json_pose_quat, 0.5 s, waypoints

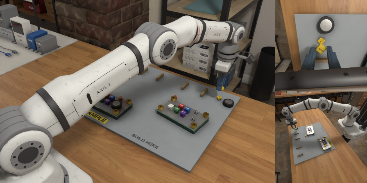R 802 -149 929, 1 0 -100, -99 -15 -1, 24. Base. Camera -94 -450 1508, 64 52 -57, 63 -78 0
{"arm": {"position": [0.802, -0.149, 0.929], "rotation": [0.004, -0.757, 0.653, -0.004], "gripper": 0.024}, "base": [0.000, 0.000, 0.000]}

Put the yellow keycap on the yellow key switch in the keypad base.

{"arm": {"position": [0.801, -0.150, 0.902], "rotation": [0.004, -0.759, 0.652, -0.004], "gripper": 0.013}}
